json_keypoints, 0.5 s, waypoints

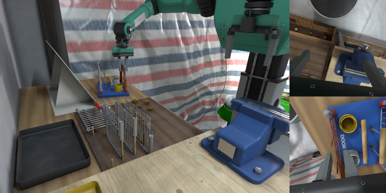R 403 -513 125, 0 0 -100, 94 -34 0, 24. L 323 100 283, 0 0 -100, 0 100 0, 110. Base. Camera 911 373 387, -55 -74 -39, -81 59 2
{"right": {"points": [403.9, -512.4, 244.8, 383.0, -505.5, 124.9, 423.9, -520.4, 124.8]}, "left": {"points": [323.4, 99.6, 402.6, 323.2, 164.9, 282.8, 323.2, 34.9, 282.5]}, "base": [0.0, 0.0, 0.000]}

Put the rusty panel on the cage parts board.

{"right": {"points": [403.8, -513.0, 245.6, 394.0, -510.2, 125.6, 412.8, -517.0, 125.6]}, "left": {"points": [323.4, 99.8, 402.6, 323.1, 164.9, 282.7, 323.1, 34.9, 282.6]}, "base": [-0.1, 0.1, 0.000]}
